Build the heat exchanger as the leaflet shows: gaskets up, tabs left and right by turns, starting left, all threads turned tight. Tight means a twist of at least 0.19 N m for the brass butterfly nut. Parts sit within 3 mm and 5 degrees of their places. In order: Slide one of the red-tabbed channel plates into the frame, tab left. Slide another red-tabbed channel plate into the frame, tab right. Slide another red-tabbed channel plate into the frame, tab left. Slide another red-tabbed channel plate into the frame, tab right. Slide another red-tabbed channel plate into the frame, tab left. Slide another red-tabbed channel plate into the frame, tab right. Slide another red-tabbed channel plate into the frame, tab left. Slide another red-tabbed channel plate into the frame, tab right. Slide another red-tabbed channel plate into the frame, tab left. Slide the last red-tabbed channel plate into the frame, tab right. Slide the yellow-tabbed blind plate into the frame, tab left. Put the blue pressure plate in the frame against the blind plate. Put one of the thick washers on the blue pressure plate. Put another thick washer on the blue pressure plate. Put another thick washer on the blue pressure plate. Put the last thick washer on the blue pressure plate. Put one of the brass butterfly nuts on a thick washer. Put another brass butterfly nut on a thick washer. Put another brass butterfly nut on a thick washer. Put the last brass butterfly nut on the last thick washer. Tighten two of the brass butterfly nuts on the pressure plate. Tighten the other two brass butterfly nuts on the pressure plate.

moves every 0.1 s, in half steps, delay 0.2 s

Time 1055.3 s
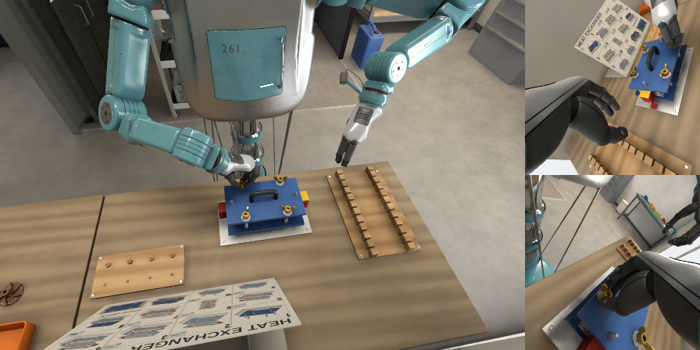C552 R487654362499600500598501518009t514534624i524557625m507559625e408620395 L556631371500600499542501591032t515477624i524430625m507430625e621567439

R500498500499528499500t500499500i500501500m500501500
Rt501499500i500502500m500501500
R499496499t501498500i500502500m500502500
R500490500t501498500i500502500m500503500
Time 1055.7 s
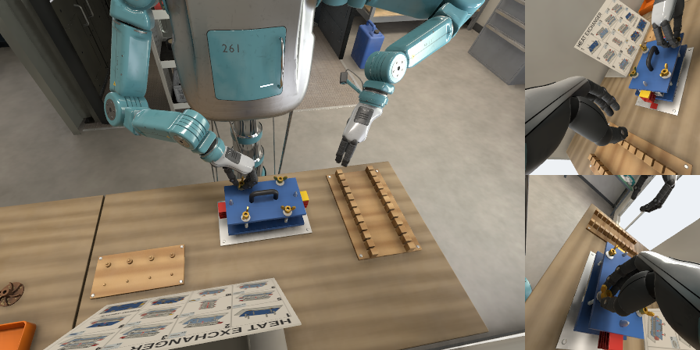C552 R487653362500600500599500486012t514532624i524559625m507560625e406624402 L556631371500600499542501591032t515477624i524430625m507430625e621567439

R500482500t501495500i500507500m500506500
R494470503500504500500t501492500i500510500m500509500
R486460508500508500500
R474458516500516500500
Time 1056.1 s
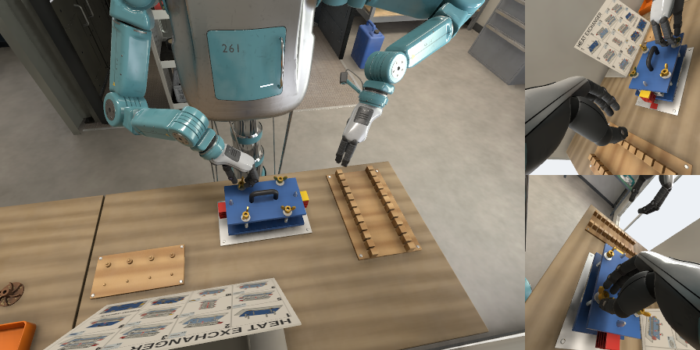C552 R487649362500600500599500485024t515527624i524566625m507566625e406623401 L556631371500600499542501591032t515477624i524430625m507430625e621567439

R465462522500522500500
R470474520501520501500
R477486513501514501500
R490494507
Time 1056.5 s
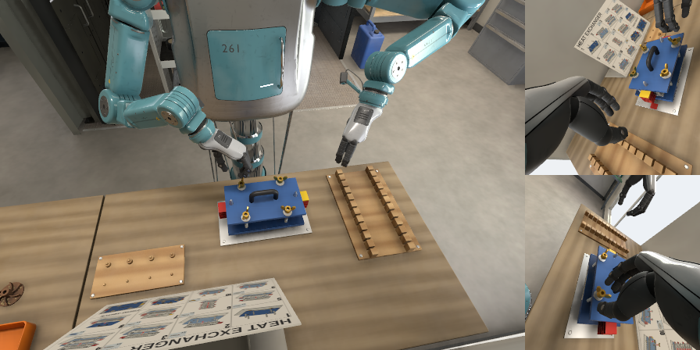C552 R481642366500600500596500472032t515523624i524570626m507570625e401623404 L556631371500600499542501591032t515477624i524430625m507430625e621567439

hold
R500500500500500500500
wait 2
Lt500504501i500495501m499504498
Lt500515502i498483502m498517487
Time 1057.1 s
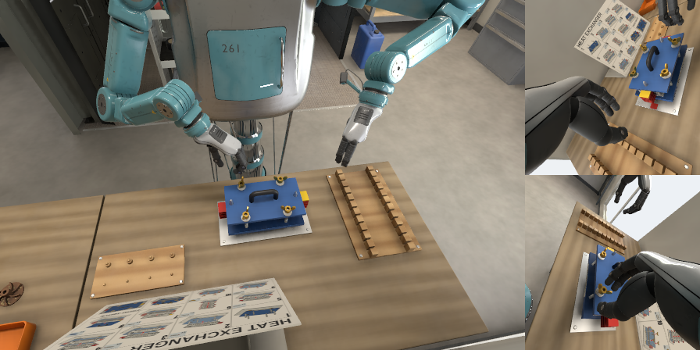C552 R479641367500600500595500469032t515523624i524570626m507570625e400623405 L556631371500600499542501591032t515477624i524430625m507430625e621567439

Lt500524501i494473500m499526467
Lt501527499i494475499m500519462
Lt500522497i494483497m501508470
Li496491497m501501482
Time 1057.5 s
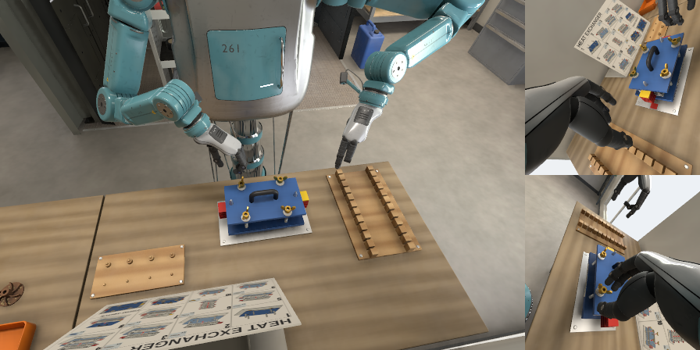C552 R479641367500600500595500469032t515523624i524570626m507570625e400623405 L556631371500600499542501591056t515500626i519403626m505455593e621567439

Li498496499
Lm500500495
Lm500500498
Ri499501500
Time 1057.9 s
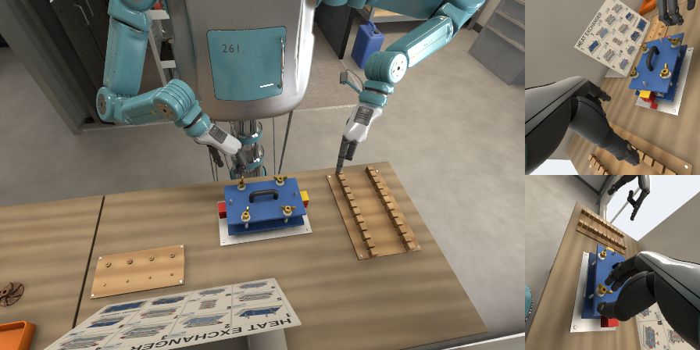C552 R479641367500600500595500469032t515523624i524570626m507570625e400623405 L556631371500600499542501591071t515512623i515395624m506456575e621567439

Rt500494502i499508502m499493496
Rt500482502i497521502m498479481
Rt500473500i495526500m499476465
Rt500473497i495525496m501484459
Rt500481497i494515496m501494473
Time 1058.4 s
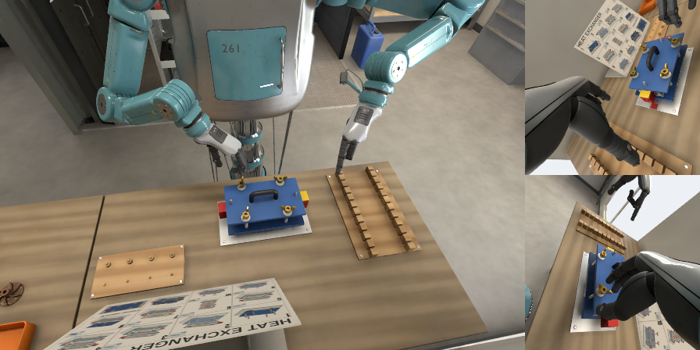C552 R479641367500600500595500469043t515512626i522585628m505554612e400623405 L556631371500600499542501591072t515512623i515394624m506456574e621567439

Rm501498489
Rm500499494
Rm500500496
Ri500498501 Lt500497501i500503501
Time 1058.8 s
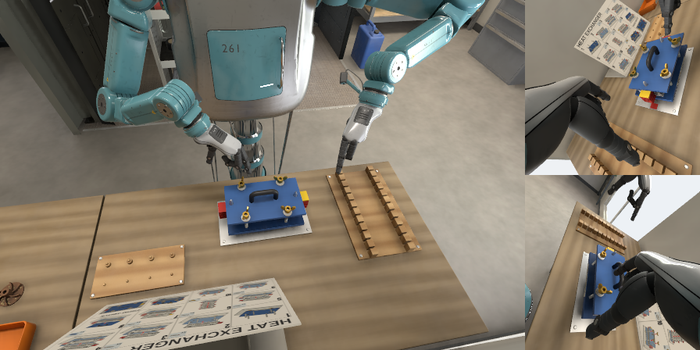C552 R479641367500600500595500469071t515488623i516605624m506543578e400623405 L556631371500600499542501591072t515512623i515394624m506456574e621567439

R500500497t500506502i500488502 L491504503500506500500t500490502i500511502
R503502494t500511501i500483501 L477508505501512499500t500485501i500516501
R506502489t500511501i500487500 L453516509501522499500t500487500i500514500
R509504483t500511500i500497500 L426524515500536500500t500491500i500509500
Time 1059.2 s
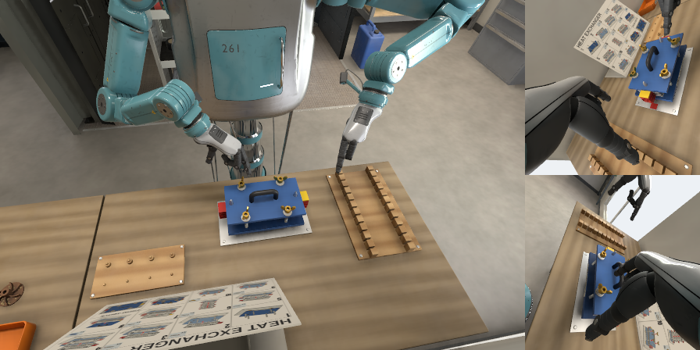C552 R479641367500600500595500469064t515491624i515597626m506543575e400623405 L555632371500600499545501590061t515506625i515402626m506456574e621568438

R510506482t500510500i500496500 L406532520500546500500t500497500
R509512483t500501500i500494500m500500499 L397536522500550500500t500498500
R506516489t500504501i500489500m500500497 L409536520501544501500t500494500i500506500m500500499
R503516494t500503500i500499500m500501500 L429534515501534501500t500499500i500500499m500501500
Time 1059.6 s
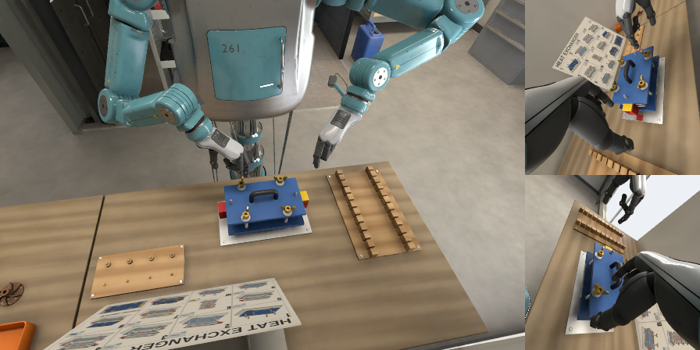C552 R481642364500600500595500469045t515505625i515587625m506543575e403623403 L538638375501600500567500574044t515495625i515414626m506456574e616574425

R501510499i500499500m500500501 L454526510500522500500t500498500i500502500m500501500e473516460
R500504500t500507500i500496500m500500499 L479520506500510500500i500497500m500500501
Rt500500499i500503500m500500501 L496510501m500499500
Rt500499500m500500501
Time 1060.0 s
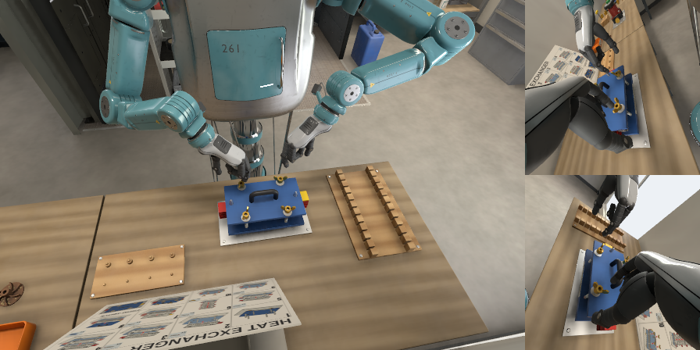C552 R482645362500600500595500469040t515508625i515582625m506544574e403623403 L525644377501600500582500557040t515492625i515417625m506457574e610578416

Rm500500501 Lt500501500
Rt500499500 L500500500
hold
R500512500 L500512500
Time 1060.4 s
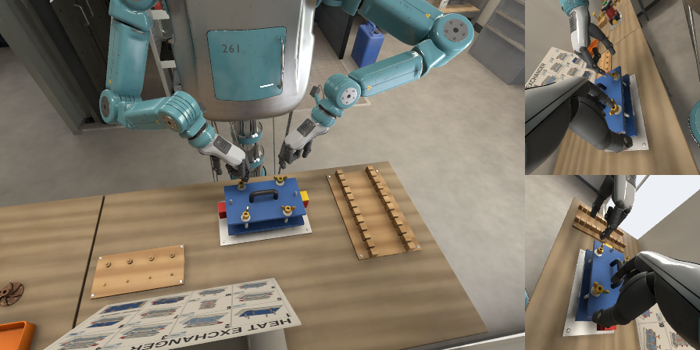C552 R482645362500600500595500469041t515508625i515585625m506544574e403623403 L525645378500600500582500557041t515491625i515415625m506456574e610579416

R499530501 L501532499
R499538501 L504538499
R496532498 L506530497
R489520494e494502514 L507518490
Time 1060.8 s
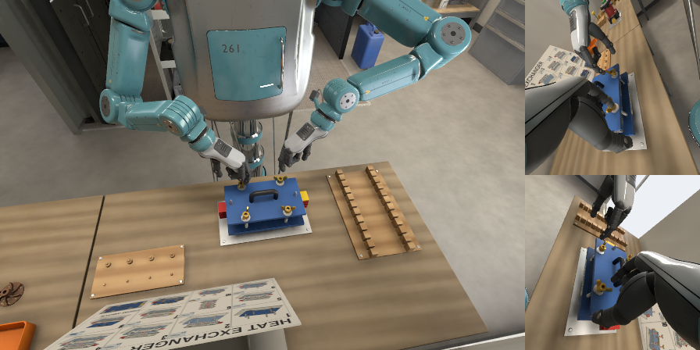C552 R482650363500600500595500469042t515508625i515585625m506544574e402624405 L525650377500600500582500557041t515492625i515415625m506456574e610581417

R475508491 L513508479
R469502496 L511502471
R467500506 L501500466
R473500520i500496500 L487500466
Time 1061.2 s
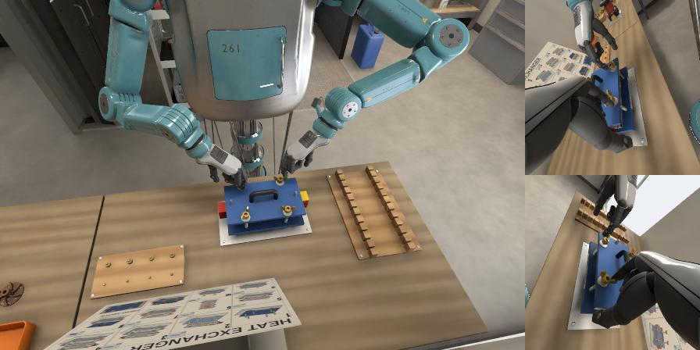C552 R478652361500600500595500469043t515508625i515588625m506544574e400623407 L527653375500600500582500557041t515492625i516415625m506456574e609581417

R482502531i500494500 L472500474i498497500
R496502534i500493500 L465500489
R512500536i501493501 L464500506i499495500
R526500528 L471500522i500495500
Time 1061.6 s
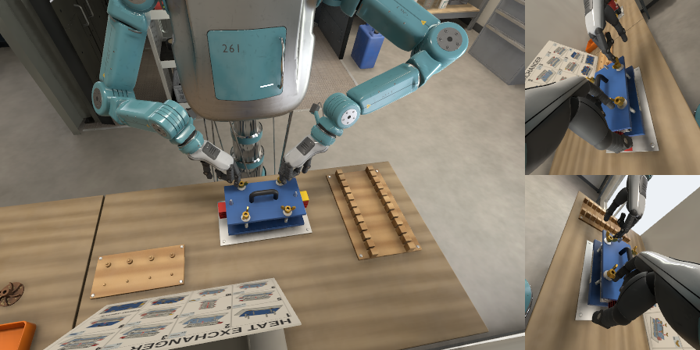C552 R474652365500600500595500469043t515508624i514588625m506544574e395622411 L524653369500600500582500557040t515492625i515418626m506456574e607581412

R535500517i502498501 L481500532
R535500500i502501500 L495500535
R532502484i502503500 L509500536i501500500
R522502474i501505500 L523500528i502503500
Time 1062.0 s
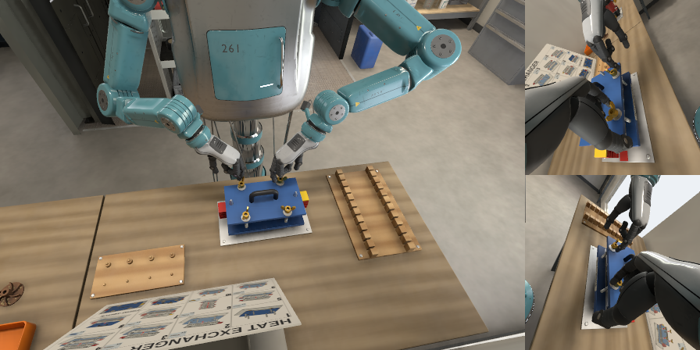C552 R480652369500600500595500469038t515508625i515579626m506544574e399624412 L519653374500600500582500557044t515492625i513410625m506456574e605585412

R507500466i500507500 L534500515i502505500
R491500464i499508499 L535502500i502507500
R477500470 L532502484i501508500e513476505
R468500481i498503499 L522500471i500508500
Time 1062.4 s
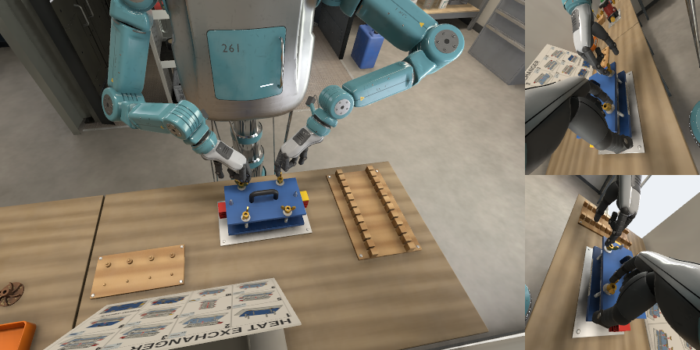C552 R482653364500600500595500470041t515508625i517585626m506544574e402624407 L524653377500600500582500557044t515492625i516410625m506456574e609583417

R465500495i498499500 L510500463i499506500
R468500513i498496500 L494500464
R475502526i498494501 L480500470i498499500
R489502532i499492501 L469500482
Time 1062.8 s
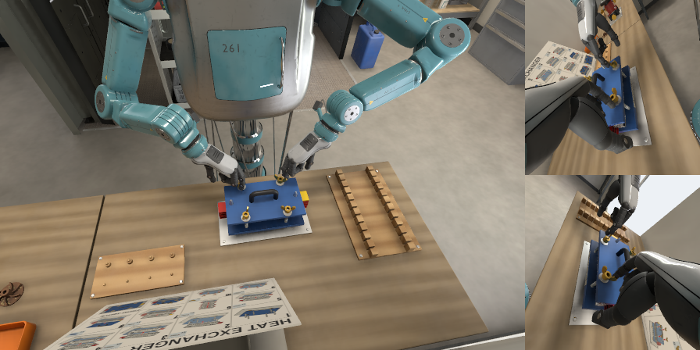C552 R475653363500600500595500469045t515508624i515592624m506544574e396622409 L527653371500600500582500557039t515492625i517421625m506456574e608580414

R506502536i501491501 L465500498i497494500
R522500532i502492501 L466500513i498492501
R532500522i502494500e527516508 L474500528i499492501
R535500508i502498500e534516498 L488500536i501495500
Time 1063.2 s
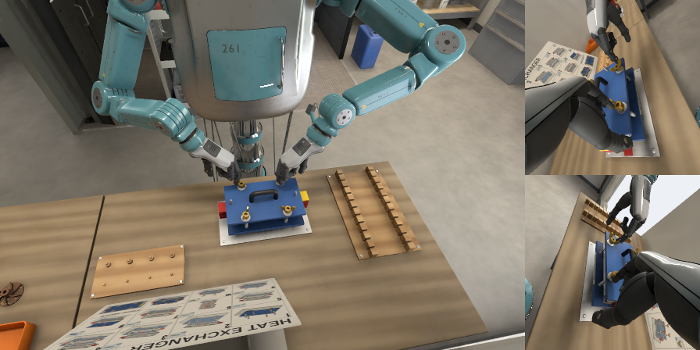C552 R476653368500600500595500468040t515508624i513583625m506544574e395623413 L521653370500600500582500557040t515492625i513417625m506456574e604583410

R534500493i502502500 L503500538
R526502478i502505501 L518502530i502501500
R515502469i501507500 L529500519i502503500
R500500465i500508500 L534500507i502506500
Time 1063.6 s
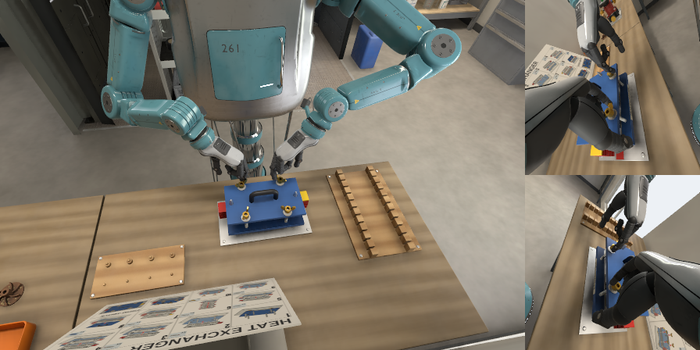C552 R482653368500600500595500469038t515508625i516578626m506544574e401625411 L520653376500600500582500557045t515492625i513409625m506456574e606585414

R483500464i499506500 L536502491i502508500
R471500475i499504500 L528502477i501509500
R465500489i498501500 L517500465i499507500
R467500506i498498500 L501500463i499504500
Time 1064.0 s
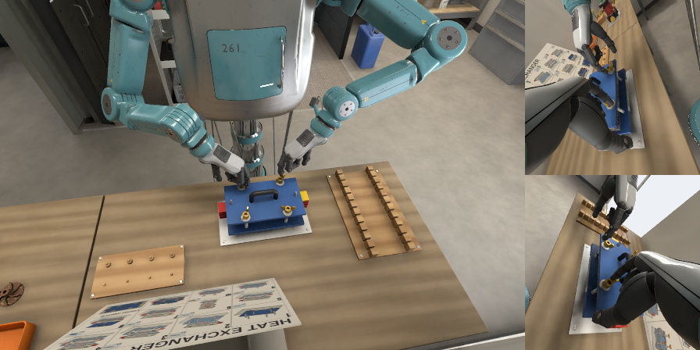C552 R479653362500600500595500470043t515508625i517589626m506544574e401624408 L527653376500600500582500557042t515492625i517414625m506456574e609582417

R471500519i498495500 L484500466
R482502531i499493500 L472500477i498498501
R496502537i500491500 L466500491i497495501
R513502534i501491500 L466500507i498492500
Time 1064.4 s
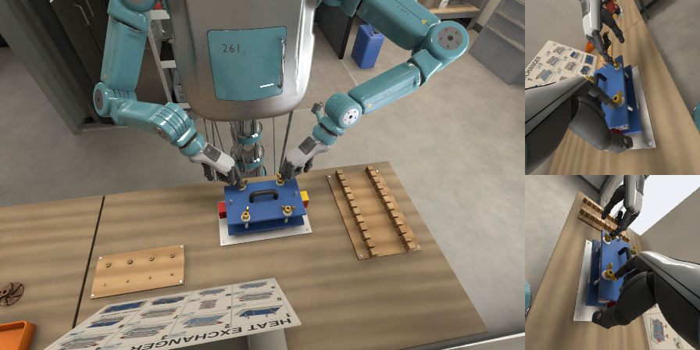C552 R474653364500600499595500469045t515508624i513591625m506544574e395622411 L525653369500600500582500557038t515492625i516422625m506456574e606582412

R526500528i502493500 L471500522i499492500e488512490
R535500514i502497500 L481500532i500494500
R537500498 L496500537i501496500
R532500484i502503501 L512500533
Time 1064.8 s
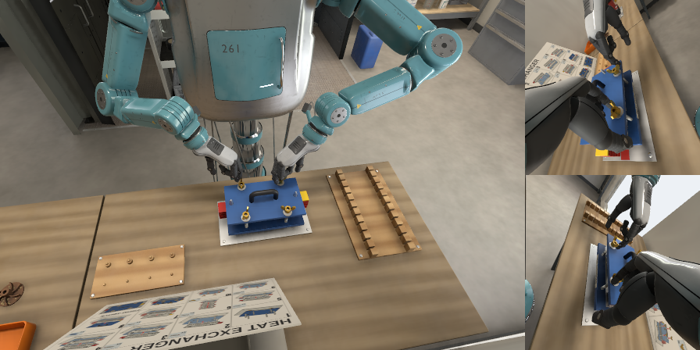C552 R478653369500600500595500469039t515508624i514579625m506544574e398624413 L519653372500600500582500557043t515492625i513413626m506456574e604584410

R522500474i501506501 L525500526i502502500
R505502465i500508501 L532500514i502505500
R490502463i499509500 L535502497i502508500
R475500471 L530502482i501509500
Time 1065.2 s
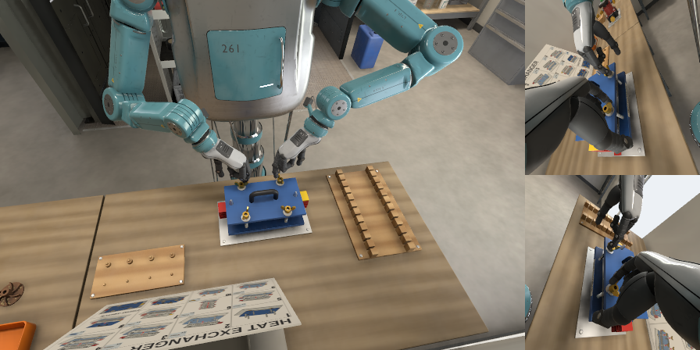C552 R482653366500600500595500470039t515508625i517581626m506544574e402625410 L522653377500600500582500557046t515492625i514407625m506456574e607584414

R467500482 L522502468i500509500
R466500499i498499500 L507500463
R468500513i498496500 L493498463
R478502526i498494500 L478500471i498499500
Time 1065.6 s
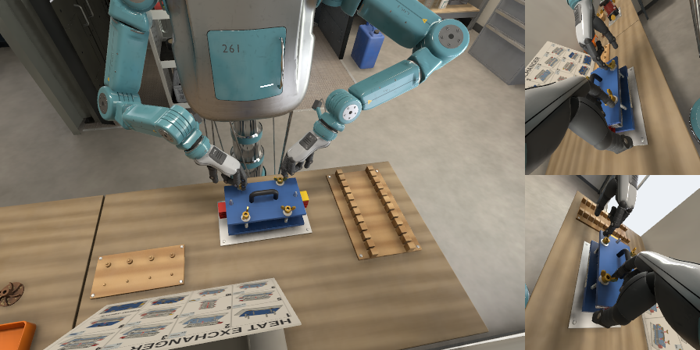C552 R477653362500600500595500469045t515508625i516592625m506544574e398623408 L527654373500600500582500557040t515492625i517419625m506456574e609581415

R491502534i500492500 L468500481i498496501
R506502536i501491500e502508526 L465500498i498493501
R520500533i502492501 L467500515i498492500
R531500521i502495501 L476500530i499493500
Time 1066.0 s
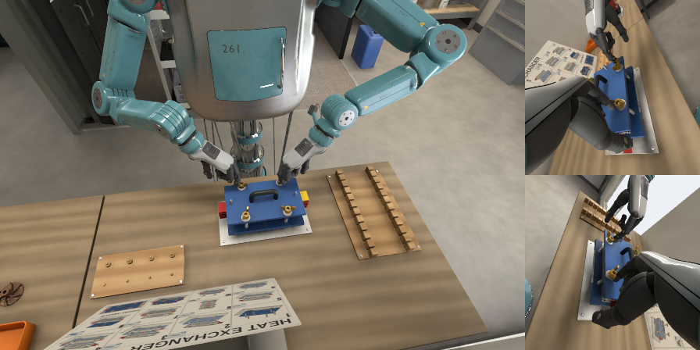C552 R474653367500600500595500468042t515508624i513586625m506544574e395623413 L522654369500600500582500557039t515492625i515420626m506456574e605583410

R537500507i502499501 L490500537i501495500
R534500490i502502500 L506500536i502498500
R529498478i502505500 L519498532
R516498471500510500500i501507500 L531498518500512500500i502504500
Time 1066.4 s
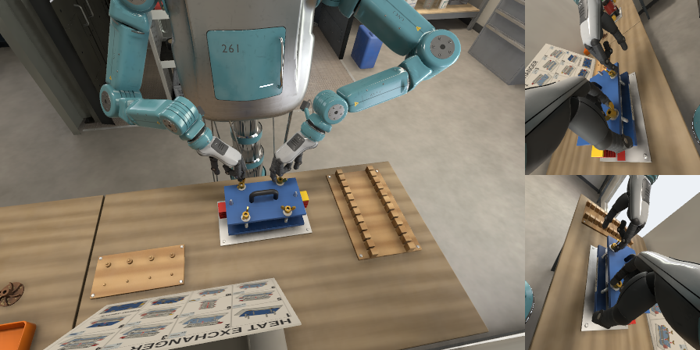C552 R480653368500600500595500469038t515508625i515578626m506544574e400625412 L520654375500600500582500557045t515492625i513409625m506456574e605585413

R504498469499526499500i500509500 L540500501501526499500i502506500e518452499
R491500473500536500500i499507500 L542500480501534499500i501508500
R481498482500538500500i499506500 L536500466500538500500i500508500
R472498482499540501500i496505499 L534500454500538500500i499511500
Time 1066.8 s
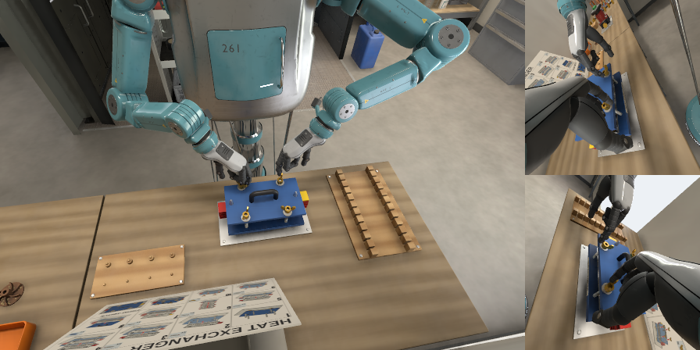C552 R482653364501600501590500456041t515508625i519584626m506544574e404627412 L526653377500600500590500543046t515492625i517407625m506456574e609577413

R469500479497542503500i494501499 L535500447499534499500i498514501
R472500477497536503500i491497499 L530498450499524499500i496517501
Ri489493500 Li493521501
Ri487490500 Li491526501
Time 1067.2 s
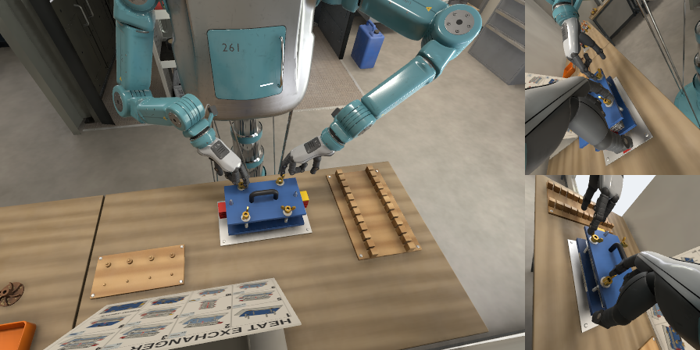C552 R480653366501600502578500438046t515508624i525595625m506544574e405628418 L530653372500600501598500517049t515492625i524401624m506456574e606571407

Ri487487500 Li491529500
R480500473i486484500 Li491531499
R482500473i486482499 L514500474i491533499
R495500483i486480499 L502500484i491535498e501488499
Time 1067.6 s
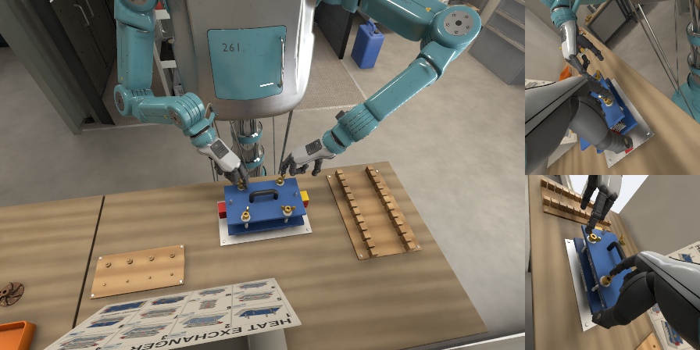C552 R480653366501600502578500437047t515508624i524595625m506544574e405628418 L530653371500600502599500515048t515492625i523402625m506456574e606572407

R510500496i486479499 L489498500i492536497e499488496
R518498502i489480499 L484498507i494535496e497490494
R520496503i493481498 L488496511i497530495e501490499
R511484503 L490482510i498503500
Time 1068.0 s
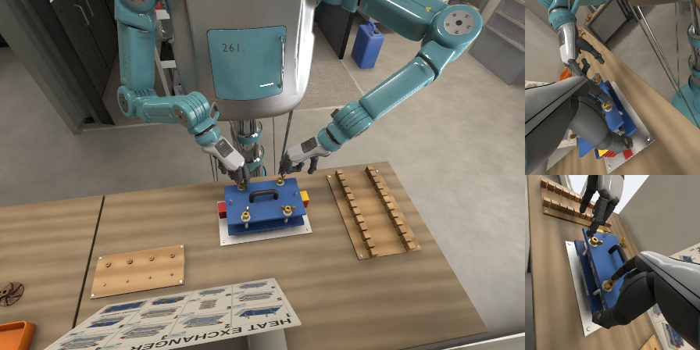C552 R483653367501600501577500436042t515508624i513586625m506544574e409630419 L527653373500600501599499517035t515492625i515428624m506456574e605570405

R504472504 L491472508i498483503
R503472497499500499500i496502500 L496470498500496500500i498480503
R505476487500496500500i499510501 L502474487500494500500i500484501
R502476468500484500500i500511501 L507474463500484500500
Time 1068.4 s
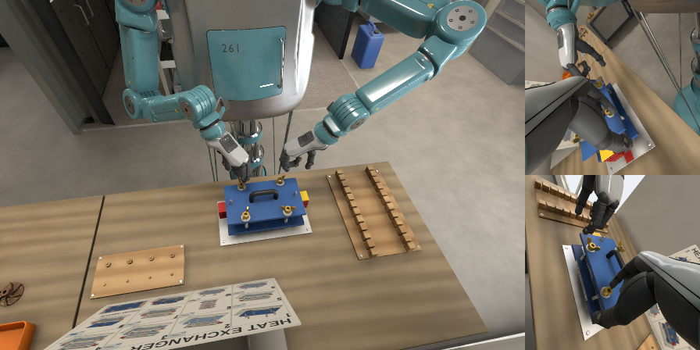C552 R485649367500600500575500434036t515508625i514574624m506543574e412630418 L525648374500600500598500520037t515492625i514423625m506456574e606567406

R500474445500474500500i501508500 L512472437500472500500i501496500
R498482422500462500500i502504500 L514484418500462500500
R500490407500454500500e504466408 L514498413500460500500e485498481
R500498404500454500500e509464417 L513506430499468501500e486502483
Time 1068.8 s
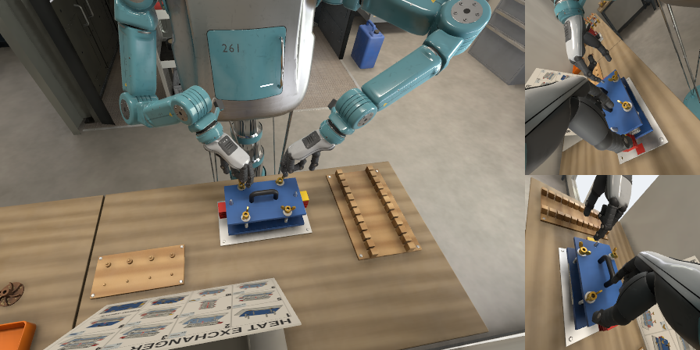C552 R485644356500600500586500449041t515508625i514585625m506543574e412626405 L528644363500600500593499537042t515492625i515415625m506456574e605565405

R500504415500460500500 L508508456499478501500
R499506441499472499500 L503506480
R500506465499482499500 L500502494
R499504484
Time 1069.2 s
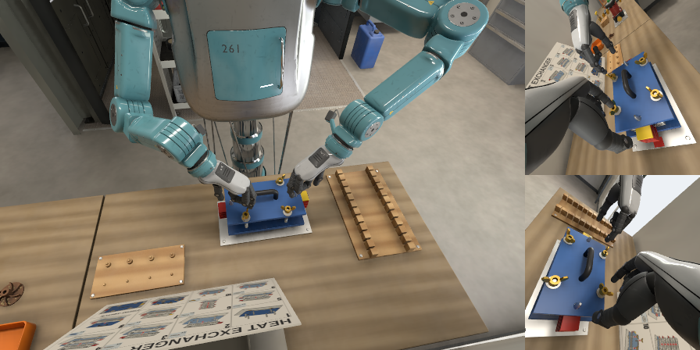C552 R486644339500600500597500475042t515508624i515585625m506543574e414619390 L530645352500600500585500553042t515492625i515415625m506456574e603566402

hold
R500500500500500500500
hold
R500502500 L500502500
R500518500 L501516501
R500538500 L503534503
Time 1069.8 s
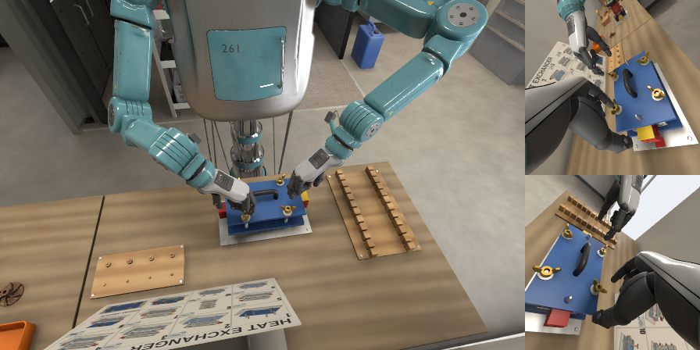C552 R485645336500600500598500479042t515508624i515585625m506543574e415618388 L529645352500600500585500553042t515492625i515415625m506456574e603566402

R499540501 L504538502499500499500
R496528498 L506528497
R483514494 L510514485
R472506494 L514506474
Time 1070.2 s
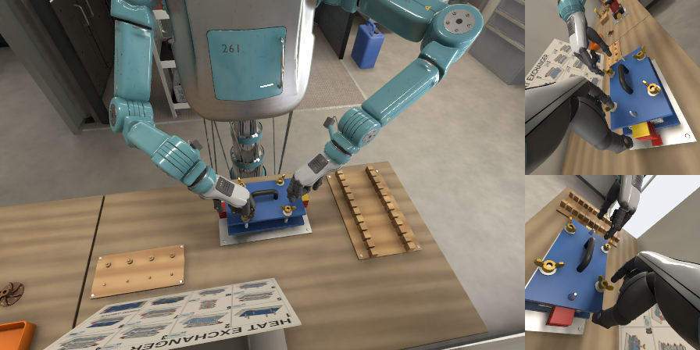C552 R485651337500600500598500479042t515508624i515585625m506543574e415619390 L530651352500600499585500553042t515492625i515415625m506456574e602570402

R467502503 L505502468
R468500516i500498500 L493500466
R477500528i500495500 L478500471
R492502535i501494501 L468498481i499497500e474498475
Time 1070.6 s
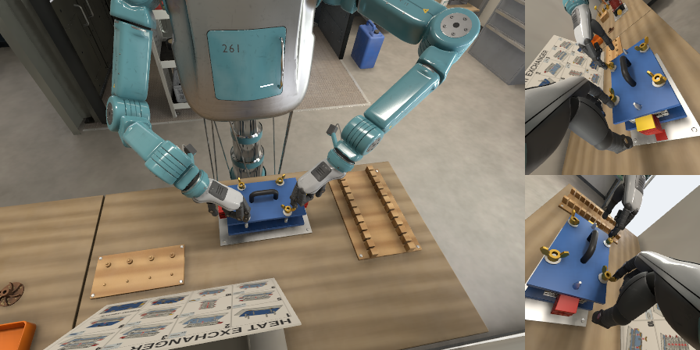C552 R480652336500600500598500479044t515508624i515590625m506543574e410620392 L532653347500600500585500552041t515492625i516417626m506456574e600570399

R509502536i502493501 L463498499i499495500
R523502530 L466500516i499494500
R533500518 L476500530
R538500503 L489500538i501497500
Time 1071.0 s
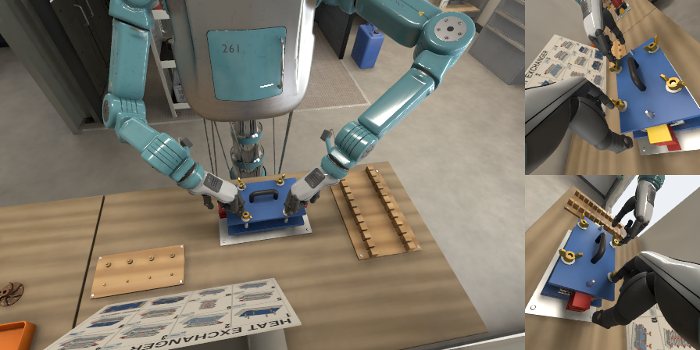C552 R479653342500600500598500478040t515508624i514583626m506543574e408621396 L526652344500600499585500553041t515492625i514416626m506456574e596570396

R533502488i501503500 L507500537
R526502475i501505500 L523502530i502502500
R509500466i500507500 L532502516i502504500
R493500460i499507499 L535502500i502507500
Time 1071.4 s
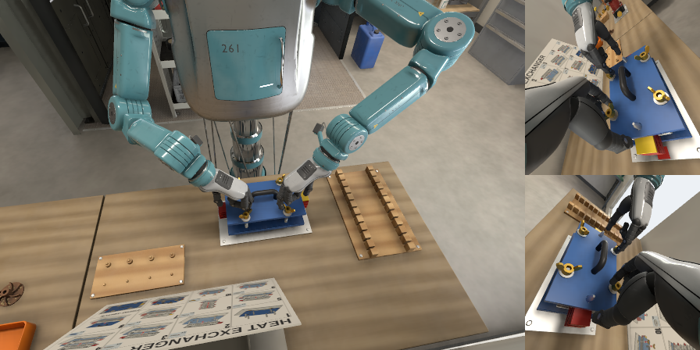C552 R485653342500600500598500479038t515508625i517579626m506543574e414621393 L525652351500600499585500553045t515492625i514409625m506456574e600571399

R477500470i499505499 L532500484i501508500
R467498482i498502499 L524500470i500508500
R463500499i498499500 L508500465i499506500e485494484
R467500515i498496500 L493500463e478496477
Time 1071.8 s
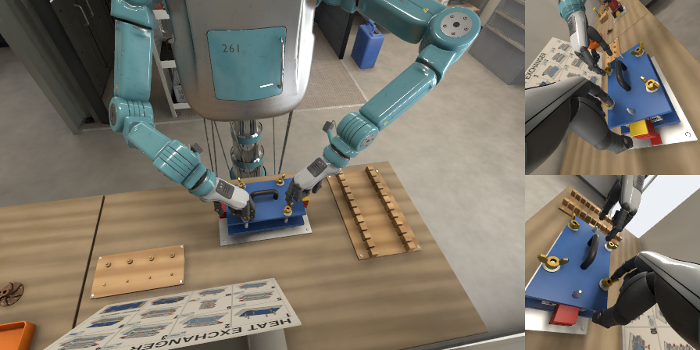C552 R484653337500600500598500480043t515508625i517589625m506543574e414619390 L531653351500600499585500552043t515492625i517412625m506456574e602570401

R478500526i499493501 L480500470
R491502534i500491501 L468500481i498497501
R509502536i502491501 L463498499i497494501
R523502533i502492501 L466500516i498491501
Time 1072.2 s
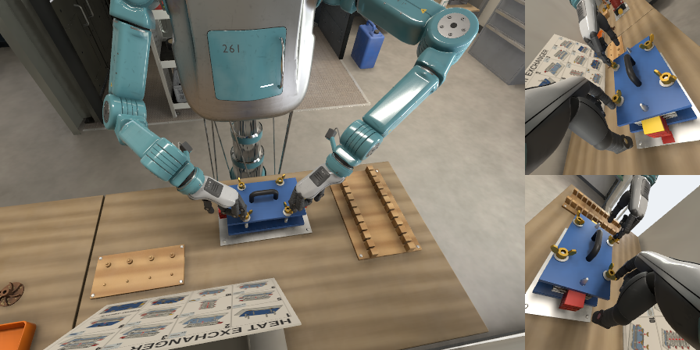C552 R478653338500600499598499479045t515508624i513592624m506543574e409620393 L530653345500600500585500552039t515492625i517422625m506456574e598569397

R532500519i502496501 L476500530i499492500
R537500504i502500500 L490502539i501495499
R534502487i502503500 L509500536i502498499
R526502475i502506500 L522502529
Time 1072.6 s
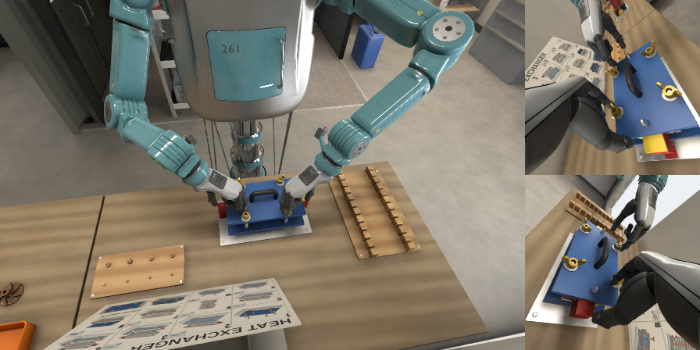C552 R482653343500600500598500478038t515508624i514579626m506543574e411622395 L524653348500600499585500553043t515492625i513413626m506456574e597570396

R509500466i500510500 L532502516i502504501
R494500462i499511500 L535502500i502507501
R477500467i499507500 L532500481i501508501e503482500
R467500479 L524500470i500509500
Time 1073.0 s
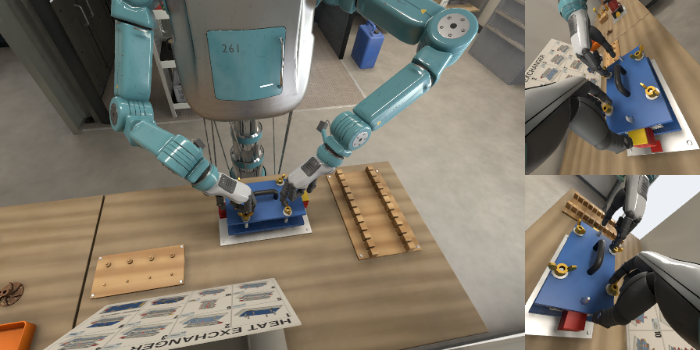C552 R486653339500600500598500480041t515508625i518584626m506544574e414620391 L528653353500600499585500553045t515492625i515408625m506456574e601569400

R465500498i498499500e481502509 L508500465i499507500
R467500515i498496500 L494500462
R478500526i498493500 L477498470
R489502535i499490500 L467498482i498497500
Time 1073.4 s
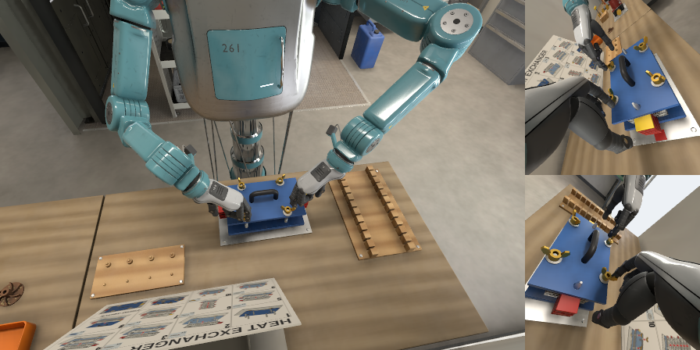C552 R481653336501600500598499479045t515508624i517593625m506543574e412619391 L532653348500600500585500552040t515492625i517418625m506456574e600568399

R507502537i501490500 L465500500i498494500
R523502536i503490501 L467500517i499492500
R533502521 L475500532i500491500
R538502505 L490502539e510496507
